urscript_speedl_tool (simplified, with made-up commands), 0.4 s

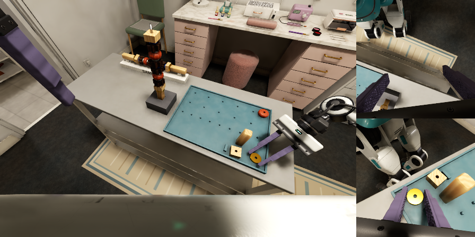R 292 484 161, -61 74 -28, -42 0 91, 39. L -269 173 159, 0 100 0, -99 0 -10, 128. Camera 1257, 0 82 57, 100 0 0

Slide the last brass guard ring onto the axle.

right: speedl(in_tool([0.148, 0.052, -0.124, -0.09, 0.01, 0.07]), a=5)
right: rq_move(198)
left: speedl(in_tool([0.000, 0.000, 0.000, 0.00, 0.00, 0.00]), a=5)
left: rq_move(0)
